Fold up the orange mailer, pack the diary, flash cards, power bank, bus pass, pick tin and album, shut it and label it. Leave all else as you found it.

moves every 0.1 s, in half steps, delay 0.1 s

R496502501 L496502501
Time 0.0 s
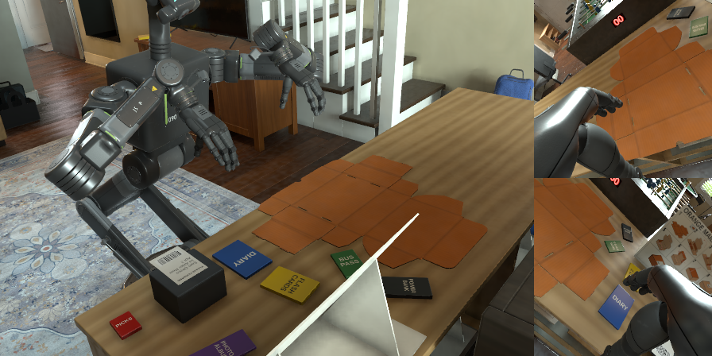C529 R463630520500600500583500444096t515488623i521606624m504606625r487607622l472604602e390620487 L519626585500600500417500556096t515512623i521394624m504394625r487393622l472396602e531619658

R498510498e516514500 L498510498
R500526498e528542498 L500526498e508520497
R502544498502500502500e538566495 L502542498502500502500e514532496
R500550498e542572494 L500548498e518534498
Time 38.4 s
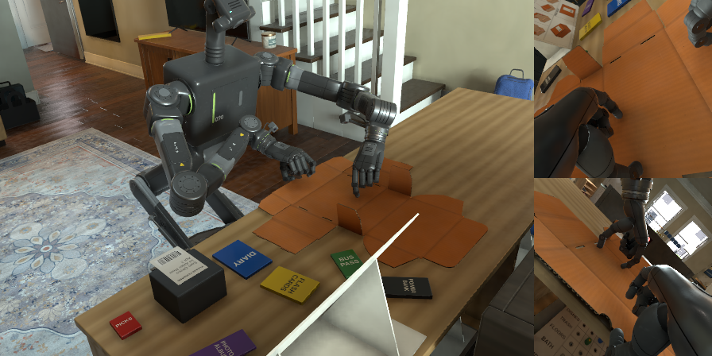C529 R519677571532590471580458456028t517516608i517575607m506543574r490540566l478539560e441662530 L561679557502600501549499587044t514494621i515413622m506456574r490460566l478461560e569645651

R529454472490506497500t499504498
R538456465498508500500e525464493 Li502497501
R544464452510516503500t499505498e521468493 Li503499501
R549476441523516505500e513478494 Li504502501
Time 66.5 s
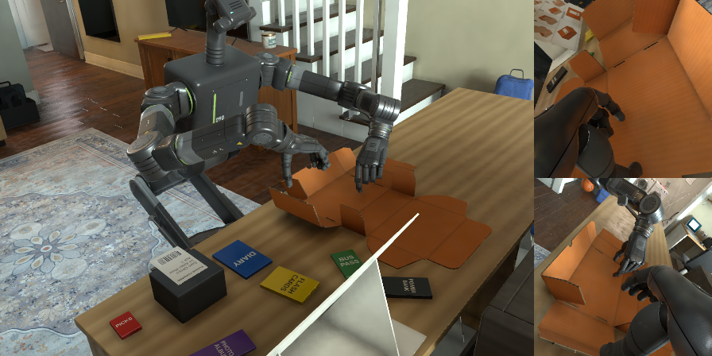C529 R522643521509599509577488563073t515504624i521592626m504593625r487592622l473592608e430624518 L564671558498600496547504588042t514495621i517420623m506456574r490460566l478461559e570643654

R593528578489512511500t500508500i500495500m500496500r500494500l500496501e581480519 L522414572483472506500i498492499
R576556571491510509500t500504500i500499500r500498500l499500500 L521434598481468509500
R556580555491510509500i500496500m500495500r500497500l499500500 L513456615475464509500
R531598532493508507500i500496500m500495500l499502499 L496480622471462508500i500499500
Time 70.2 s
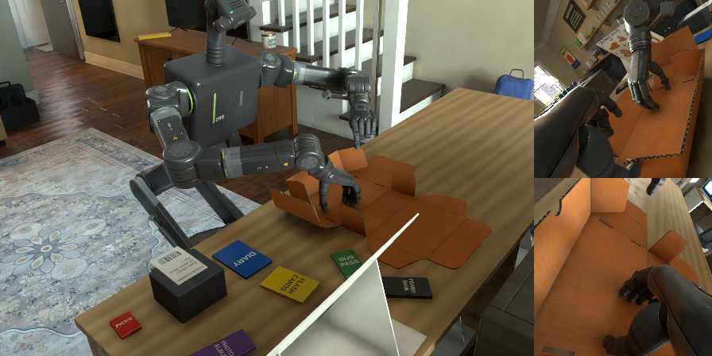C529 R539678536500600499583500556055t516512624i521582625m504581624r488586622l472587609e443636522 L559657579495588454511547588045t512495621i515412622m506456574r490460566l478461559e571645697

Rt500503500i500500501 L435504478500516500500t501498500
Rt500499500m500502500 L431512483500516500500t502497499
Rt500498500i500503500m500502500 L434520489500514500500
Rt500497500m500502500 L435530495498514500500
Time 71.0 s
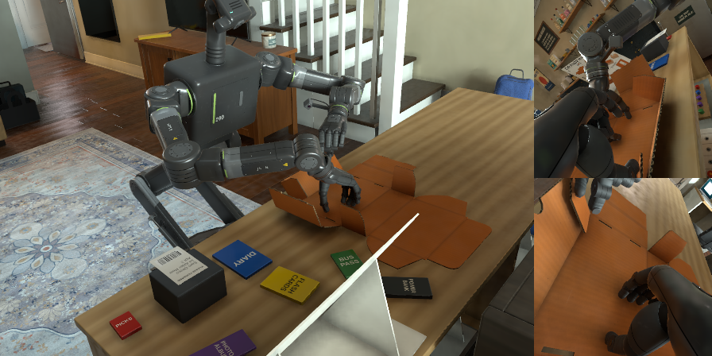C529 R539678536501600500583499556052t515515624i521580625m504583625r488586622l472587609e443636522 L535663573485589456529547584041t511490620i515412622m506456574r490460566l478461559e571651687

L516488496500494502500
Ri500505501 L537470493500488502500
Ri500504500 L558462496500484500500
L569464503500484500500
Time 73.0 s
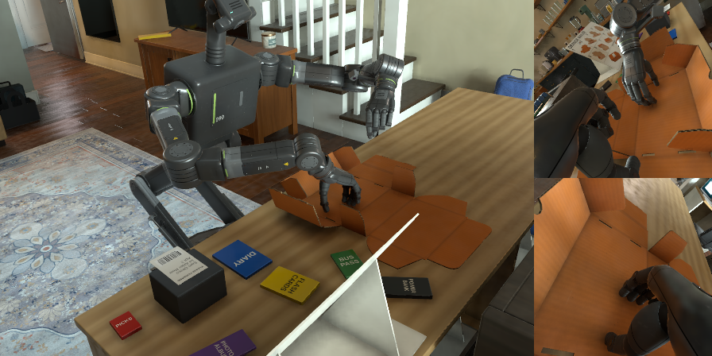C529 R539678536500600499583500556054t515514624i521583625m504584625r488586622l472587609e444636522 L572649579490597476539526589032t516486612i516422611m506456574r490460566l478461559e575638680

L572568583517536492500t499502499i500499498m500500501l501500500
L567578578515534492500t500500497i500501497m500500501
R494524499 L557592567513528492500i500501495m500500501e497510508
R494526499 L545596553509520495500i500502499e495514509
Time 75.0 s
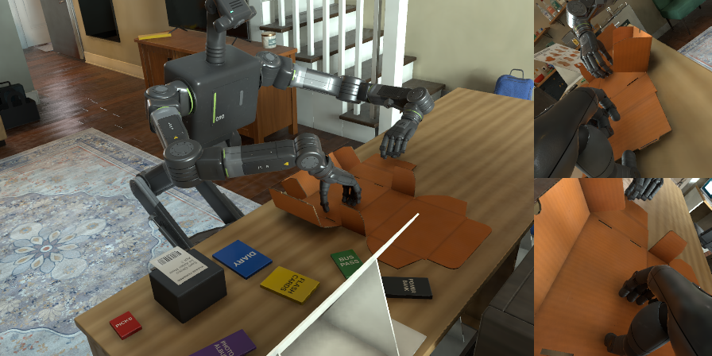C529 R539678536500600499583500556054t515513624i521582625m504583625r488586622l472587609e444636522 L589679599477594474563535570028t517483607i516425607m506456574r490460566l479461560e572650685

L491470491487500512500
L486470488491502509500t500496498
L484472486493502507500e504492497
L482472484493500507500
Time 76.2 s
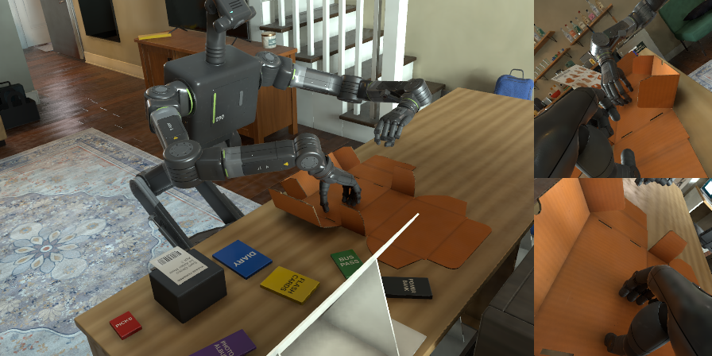C529 R539678536500600499583500556055t515513624i521583625m504584625r488586622l472587609e444636522 L582664591468588465559547565026t516482606i516425607m506456574r490460566l479461560e572649683

L538532539496498503500
L537540537494498501500
L530548530494496497500
L523548521493494493500e495508525
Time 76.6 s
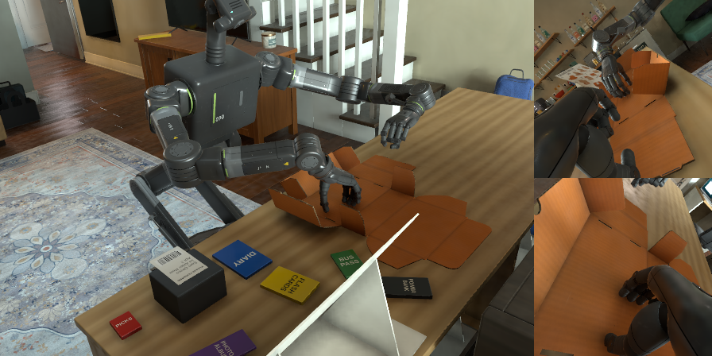C529 R539678536500600499583500556055t515513624i521582625m504584625r488586622l472587609e444636522 L589671599469587461558550564026t516482606i516425607m506456574r490460566l479461560e571651687

L512532513
L505514505497498496500
hold
L498502498
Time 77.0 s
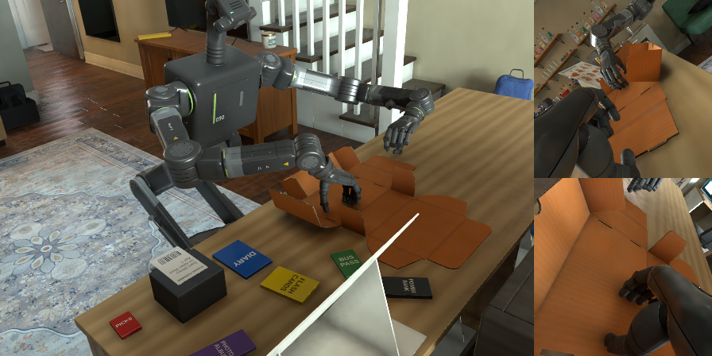C529 R539678536501600499583500556055t515513624i521582625m504584625r488586622l472587609e444636522 L592675600472586458558550564026t516482606i516425607m506456574r490460566l479461560e571652690

hold
L498506500511502494500
L498514502528504484500
L498522500539504477500
L496528497539502477500
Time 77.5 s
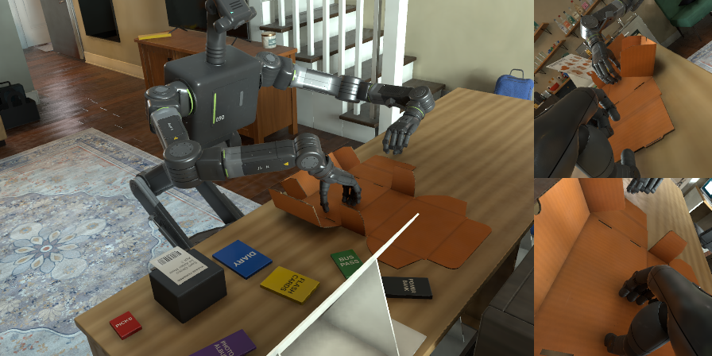C529 R539678536500600499583500556055t515513624i521582625m504584625r488586622l472587609e444636522 L592677601477592469562538569026t516482606i516425607m506456574r490460566l479461560e571650689

L493530495532500480500
L491526493524500483500
L491518491514500486500
L489508489505500495500
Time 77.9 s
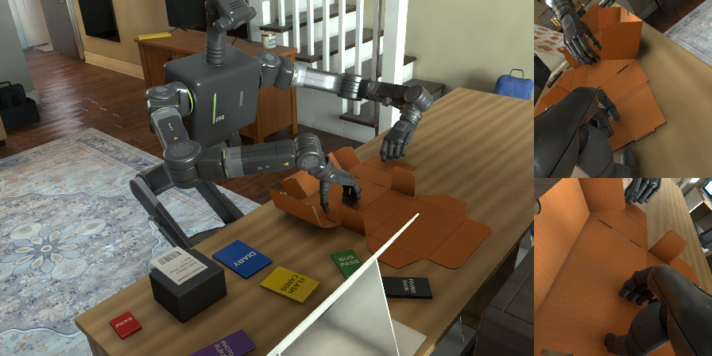C529 R539678536500600499583500556055t515513624i521582625m504584625r488586622l472587609e444636522 L591682601490599489566515574026t516482606i516425607m506456574r490460566l479461560e573647685

L486506488498500502500
L486506486
L488506487496500503500
Lt500499500
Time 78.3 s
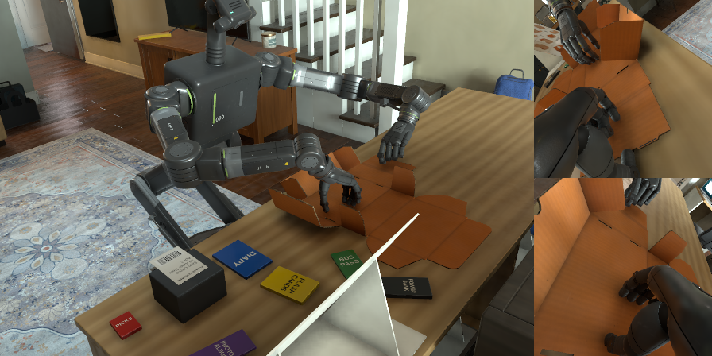C529 R539678536501600499583500556055t515513624i521582625m504584625r488586622l472587609e444636522 L589683599491599489566514574027t516482607i516425607m506456574r490460566l479461560e573647684

L493508495498502502500
L493508495
hold
L493506495497500504500t499498500
L493502495487500512500
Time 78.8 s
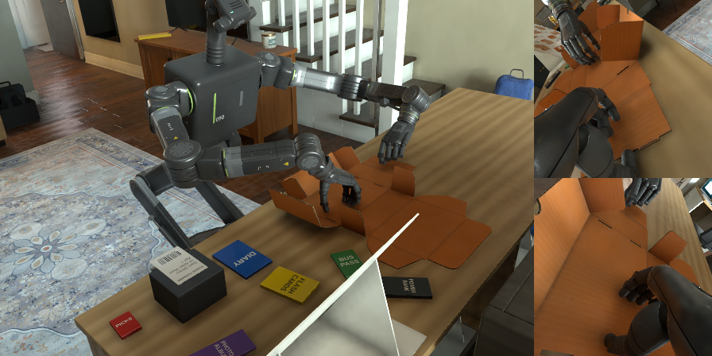C529 R539678536501600499583500556055t515513624i521582625m504584625r488586622l472587609e444636522 L589682599490599488566515574027t517483607i516425607m506456574r490460566l479461560e573648684

L496498497477502521500t499497499
L496492497477502521500
L493486495484502516500t499496499
L491478491486500514500e500498502
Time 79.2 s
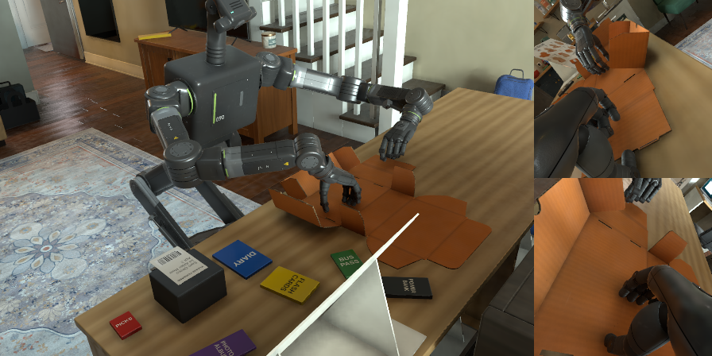C529 R539678536500600499583500556055t515513624i521582625m504583625r488586622l472587609e444636522 L589681599480595477563530571027t516483607i516425607m506456574r490460566l479461560e572650685

L489472489482500515500
L489468489482500515500t499495498
L489470489484502514500
L489480489
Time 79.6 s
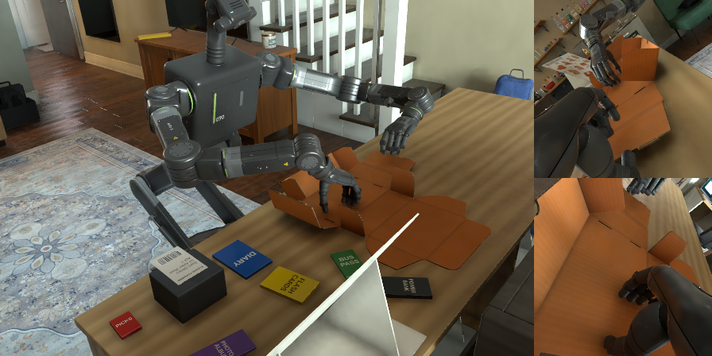C529 R539678536500600499583500556056t515511624i521580625m504583625r488586622l472587609e443636522 L588675598472590468560543568027t516482607i516425607m506456574r490460566l479461560e572650686

L491492491495502505500t500496499
hold
L493504493498500502500
hold
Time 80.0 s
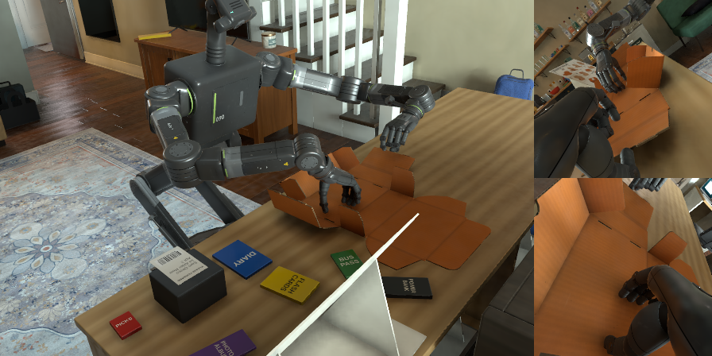C529 R539678536500600499583500556056t515511624i521580625m504583625r488586622l472587609e443636522 L588672598469589465559546566025t516481606i516425607m506456574r490460566l479461560e572651686

hold
L488492487
L483480482498502502500t499498500
L479474479496502503500
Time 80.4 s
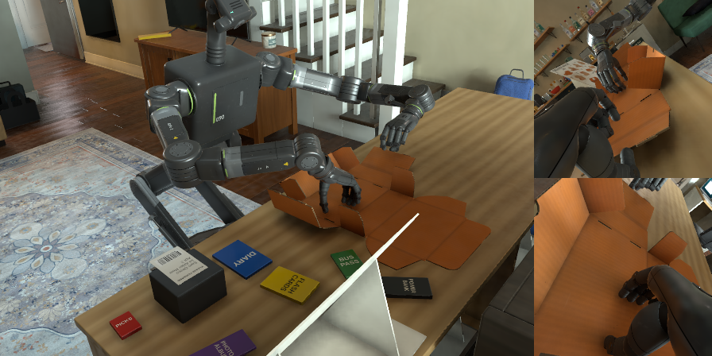C529 R539678536500600499583500556056t515510624i521580625m504583625r488586622l472587609e443636522 L587671597469589465559546566025t516480606i516425607m506456574r490460566l479461560e572650686

L477476477
L475478475
L472480471t499499500
L472484471498500502500
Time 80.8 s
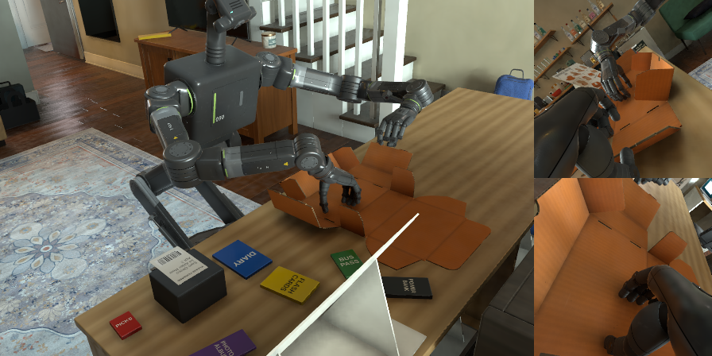C529 R539678536501600499583500555056t514511624i521580625m504583625r488586622l472587609e443636522 L584665594469588465559547566024t516480606i516425607m506456574r490460566l479461560e572649685

L479492477t500500501
L500508500
L523522523t500501501
L535538536496500503500t499501502e498502516
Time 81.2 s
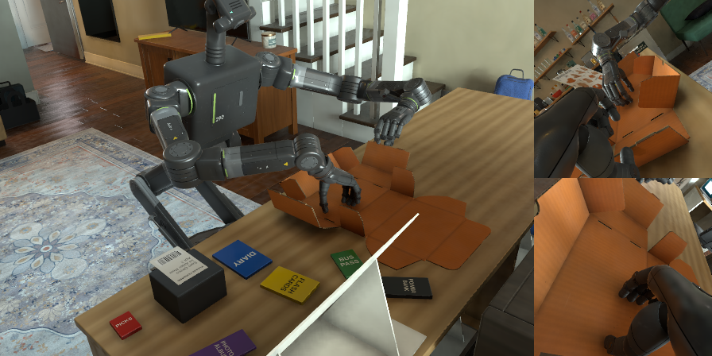C529 R539678536501600499583500555056t514511624i521581625m504584625r488586622l472587609e444636522 L582664592468588464559548566024t516480606i516425607m506456574r490460566l479461560e572649684

L537546537494498501500t499501502
L531550532492496497500t500501500
L523548523491494493500
L514532512
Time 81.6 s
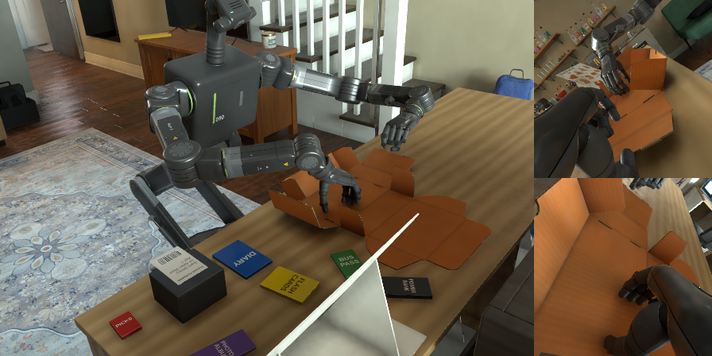C529 R539678536500600499583500556056t515511624i521581625m504584625r488586622l472587609e443636522 L590674599470586459558550564025t516481607i516425607m506456574r490460566l479461560e571652689

L504514503
L500502498500500498500
L498502498
hold
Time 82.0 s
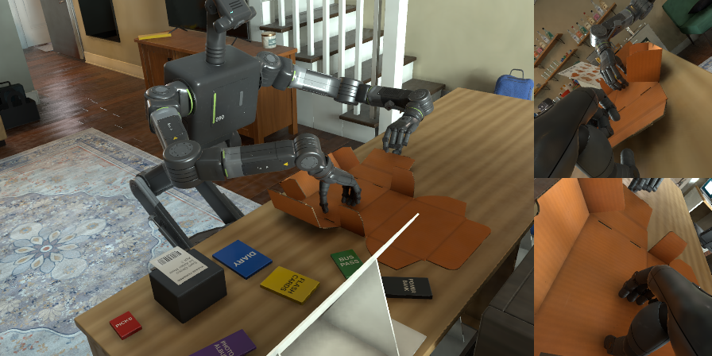C529 R539678536500600499583500556056t515511624i521581625m504584625r488586622l472587609e443636522 L590675599472586458558550564026t516481606i516425607m506456574r490460566l479461560e570653689

L496504497t501495500i500505500
L491510493
L489512489t501496500i501505500
L489512489498498498500i500505500
L489508489i500505500
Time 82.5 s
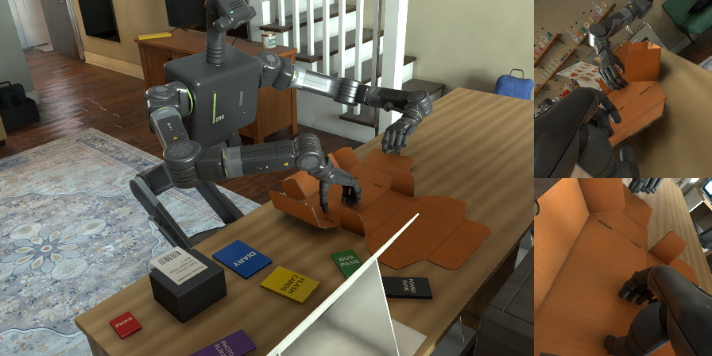C529 R539678536500600499583500556056t515511624i521581625m504584625r488586622l472587609e443636522 L589677598472586458558550564018t517477607i517430607m506456574r490460566l479461560e570654689

L489506491500498498500t500498500i500505500
L491500491501500496500t500497500i500505500
L491498491503500496500t500496500i500505500
L493492491505500495500t501496500i501505500
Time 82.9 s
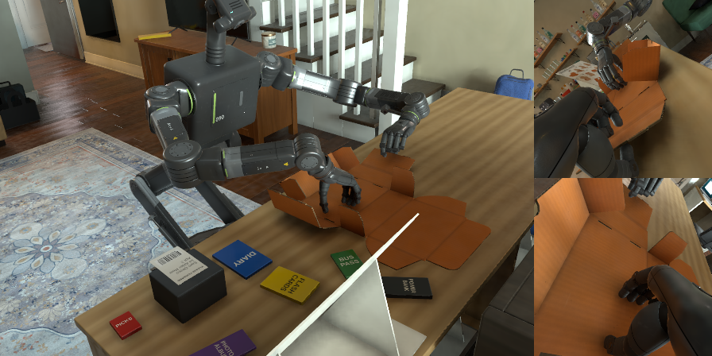C529 R539678536501600499583500556056t515511624i521581625m504584625r488586622l472587609e443636522 L587677596474587458558549565014t517475607i517435608m506456574r490460566l479461560e570654690

L493490493505498495500t501496500i501505500
L493488493505498493500t501496500i501505500
L493488495t500501500i501505500
L493488493503500496500i500505500
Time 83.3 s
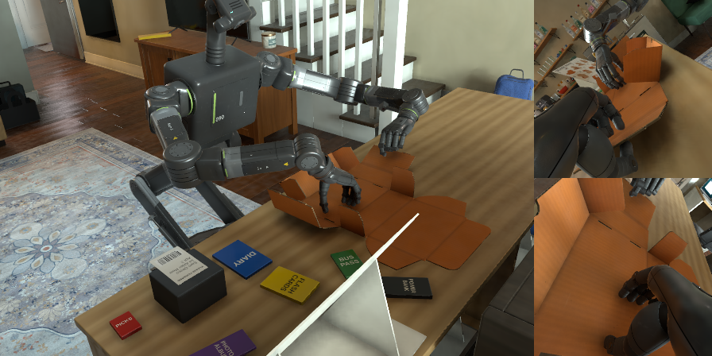C529 R539678536500600499583500556056t515511624i521581625m504584625r488586622l472587609e443636522 L586675595478589461560544567006t518470607i519442608m506456574r490460566l479461560e570652690

L493488493503500496500i500505500
L491490493505500491500i500505500
L491490493507498489500t500495498i500502498m500500499r500500499l500500499
L491488491510498487500t501489496i502506495m500500497r500500497l500500497
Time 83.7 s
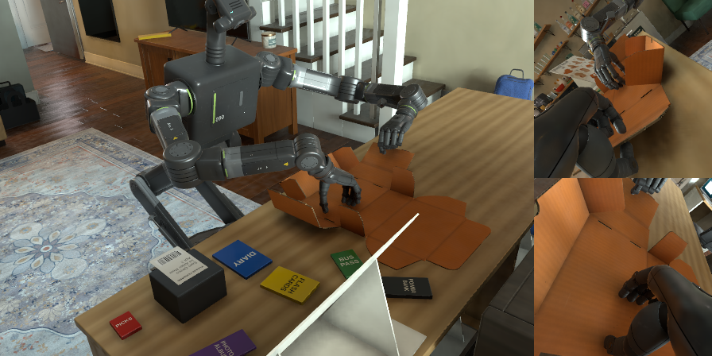C529 R539678536500600499583500556056t515511624i521581625m504584625r488586622l472587609e443636522 L585673594481591463561541568006t518473607i519447608m506456574r490460566l479461560e571651690

L488488487516498482500t501485493i502510492m500500497e511468492
L484488484519500477500t501487494m500500497r500500497l501500497
L482486484521500475500t501486494i501512493m500500497r500500497l501499498
L482486482521500477500i502513493m500500497r500500497l501499498
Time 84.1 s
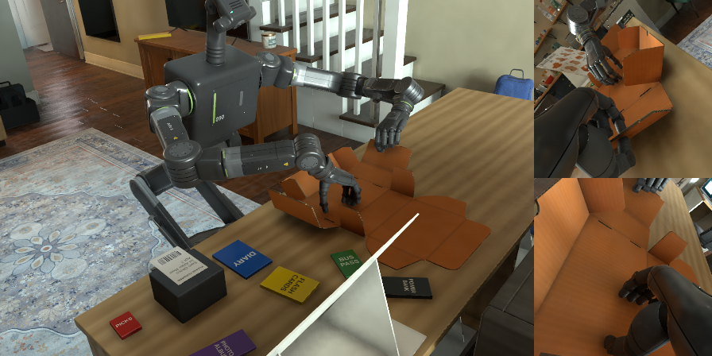C529 R539678536501600499583500556056t515511624i521581625m504584625r488586622l472587609e443636522 L583670592495596473565524572000t518465605i520449606m506456571r490460563l479461556e573645687

L482486482521498477500i502514492m500500497r500500497l500500498
L481486480519500477500t502486493i503514491m500500497r500500497l500500498
L481484480519500475500t502486492i503514490m500500497l500500498
L479484479519500473500
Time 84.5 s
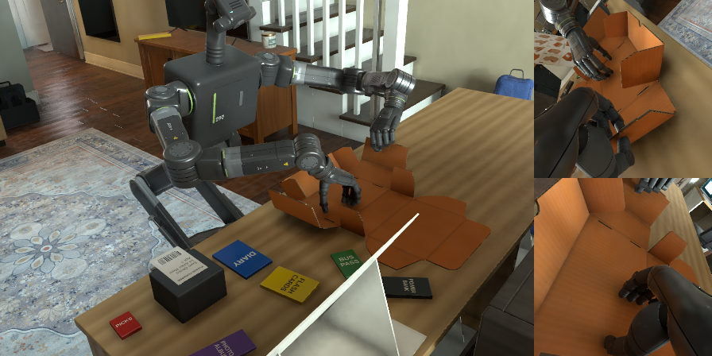C529 R539678536501600499583500556056t515511624i521581625m504584625r488586622l472587609e444636522 L581667590508599485567506574000t517465606i520450607m506456568r490460559l479460554e574641683

L479482479517500474500m500500497r500499498l500499498
L479480477515500476500
L479480477513500480500
L477478477510502483500m500500498r499499499l500499499
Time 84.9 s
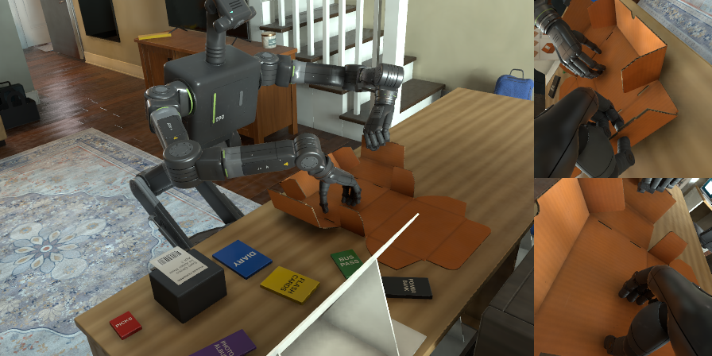C529 R539678536500600499583500556056t515511624i521581625m504583625r488586622l472587609e444636522 L578663586525597497566485574000t517465606i520451607m506455565r491459557l478459552e575636676

L477478477510502483500
L479480479508500485500
L479482479508500487500r500498499
L479484481507500489500
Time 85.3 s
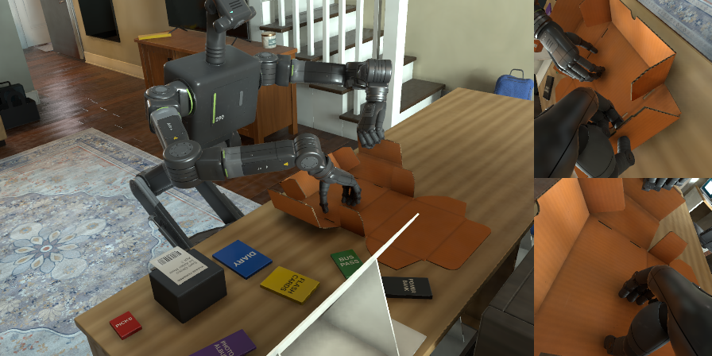C529 R539678536501600499583500556056t515511624i521581625m504584625r488586622l472587609e444636522 L574659582536593503564473572000t517465606i520451607m506455563r490459556l478458551e575632668

L479484479507500491500
L481488480505500495500
L481488480505500495500
L486492486
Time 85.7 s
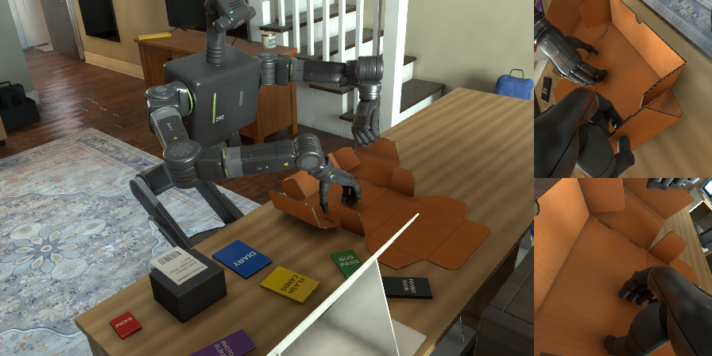C529 R539678536501600499583500556056t515511624i521581625m504584625r488586622l472587609e444636522 L571655579541591507562466570000t517465606i520451607m506455563r490457556l478458551e574628662

hold
L498502498
hold
hold
hold
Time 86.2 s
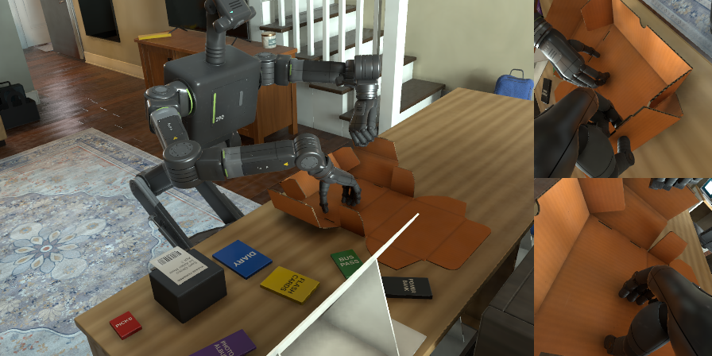C529 R539678536501600499583500556056t515511624i521581625m504584625r488586622l472587609e443636522 L569654577543590509562464570000t517465606i520451607m506455563r490457556l478458551e574627659

L518506518487500520500t501489495i502510492e508512541
L537510537473498542500t501496498i501504497e513532581
L551510552469496553500t500501500i500499500
L552508554471498554500t500502500
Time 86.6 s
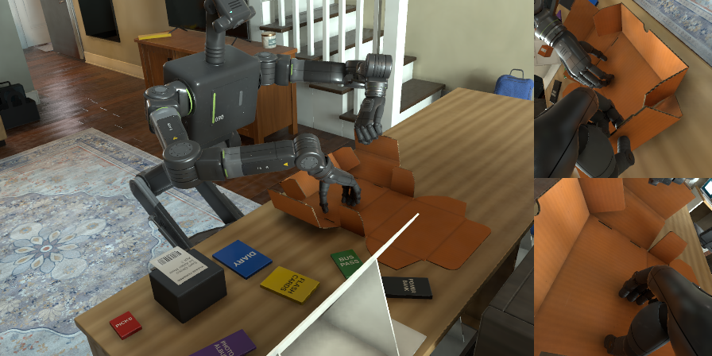C529 R539678536500600499583500556056t515511624i521581625m504584625r488586622l472587609e443636522 L574655582522598496567488574000t518465606i520450608m506455563r490457556l478458551e576633671

L549494550479500551500t500503500i500498500
L542478545486500544500t500503500i500498500
L527450533492502533500t500505500i499493500m500500502r500501501l500501501
L513436519497502521500t499509500i497485500m500501505r500501502l501503503
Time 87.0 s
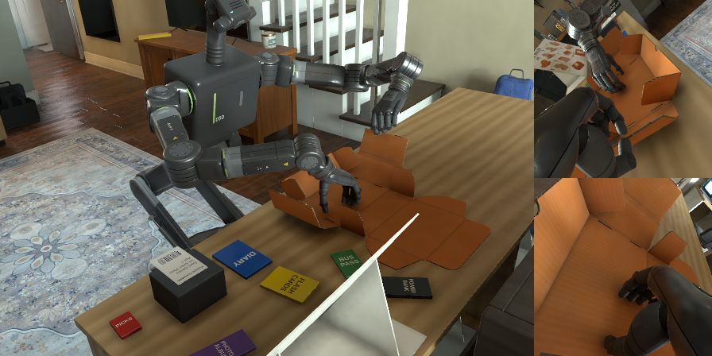C529 R539678536501600499583500556056t515511624i521581625m504584625r488586622l472587609e443636522 L581652590493599485566516574002t517469606i520448608m506455563r490457556l478458551e575637678

L501450506499502510500t499513502i497481500m500502507r500502506l500501504
L498480500t498512503i497483500m500501508r500501504l500501503
Lt498508501i499490500r500503504l500501506
Lt499502499m500500504r500502504l501501504
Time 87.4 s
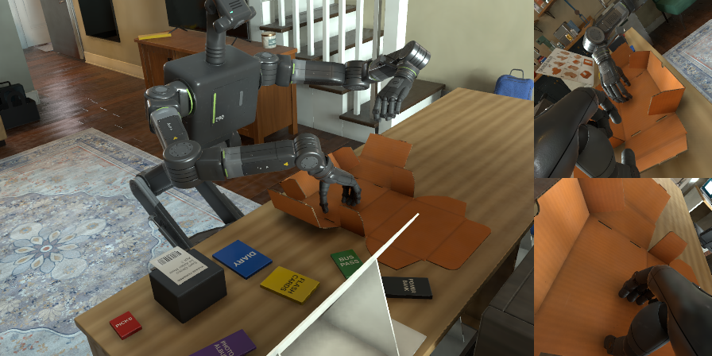C529 R539678536501600499583500556056t515511624i521581625m504584625r488586622l472587609e443636522 L582644592486598484565521573026t516483608i516427608m506457571r490459561l478460555e576634677

Lt501499498l501500504
Lt501498499
Lr500499501
Lt501500503i500496505m500500504r500499501
Lt503508512i501487514m499498521r500499501
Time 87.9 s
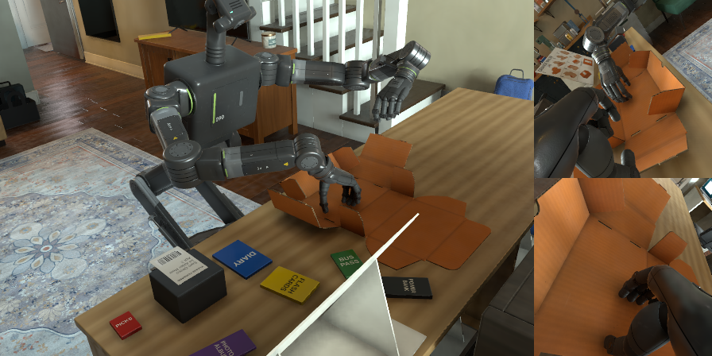C529 R539678536501600499583500556056t515511624i521581625m504584625r488586622l472587609e443636522 L582644592486598484565521573027t516482607i516424609m506457575r490460565l479461559e576634677

Lt501519516i503477516m498478542
Lt497526512i506477510m500445545r500500501
Lt498520505i506485502m501447528
Lt499512500m502460508
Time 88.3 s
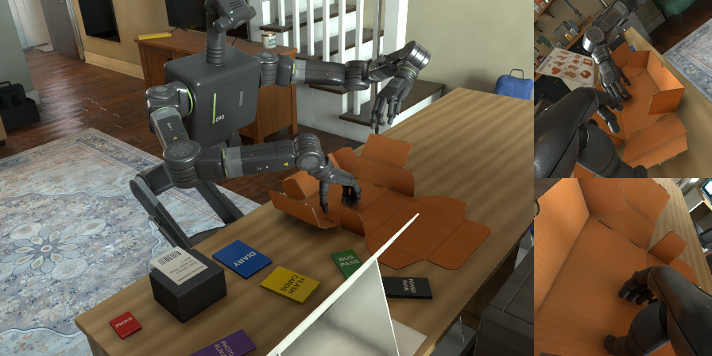C529 R539678536501600499583500556056t515511624i521581625m504584625r488586622l472587609e443636522 L582644592486598484565521573080t516505624i521398625m505422623r490460566l479461559e576634677

Lt500505499i502498499m501482499
Lm500492500
Li501499500m500497500
R494510499t500497500i500505501m500503501r500501500l500502500 L503502492t499495501i500509501m500507500
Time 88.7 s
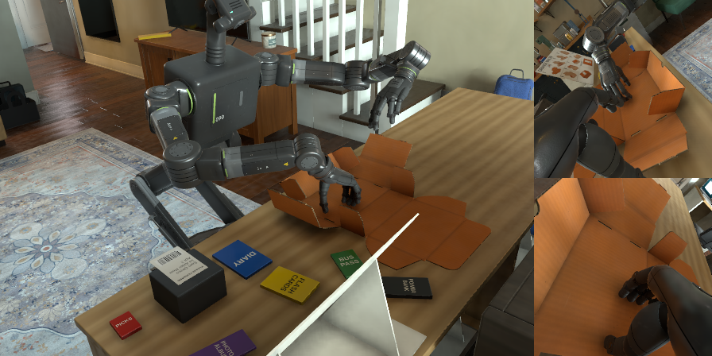C529 R539678536501600499583500556056t515511624i521581625m504584625r488586622l472587609e443636522 L582644592486598484565521573096t516512623i523395624m506394625r490460566l479461559e576634677

R491480495t500490501i500509501m500510501r500508501l500508498 L508502473502500498500t499490502i500516502m500512500
R490444497500506502500t501482500i500521500m500517501r500514500l500514495 L516502453503500494500t500485501i500515501m500512500
R492410503499518504500t501481499i500520499m500519500r500516499l500512495 L519498443503498492500t500487500i500512500m500512500
R493400521495534511500t500487498r500511499l500509495e506426497 L518498441501498490500t500490500i500511500m500512500
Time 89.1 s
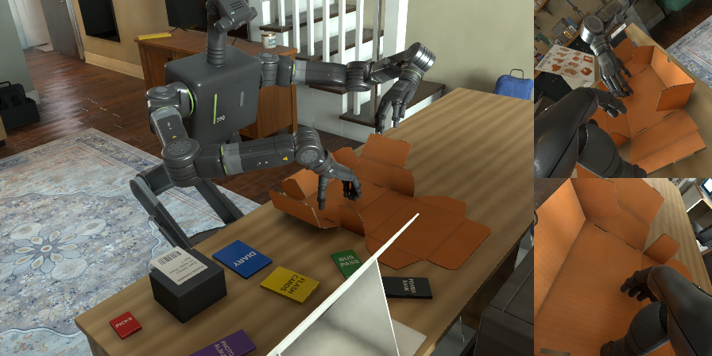C529 R538669535498600499586502551091t515494625i521601625m504600626r487599622l472600605e442631521 L585644584489598486566518573073t515498625i524412626m506408625r490460566l479461559e575632668

R494402543494550517500i500505499r500508499e515412504 L518502437500500488500t500490500i500511500m500512500
R492418562493560521500r500504500 L518504435502500488500t500487500i500510500m500512500
R487448570495566521500 L515502433502498488500i500505500m500505500
R480480577498568518500 L511506432502498488500t500497500i500503500m500505500
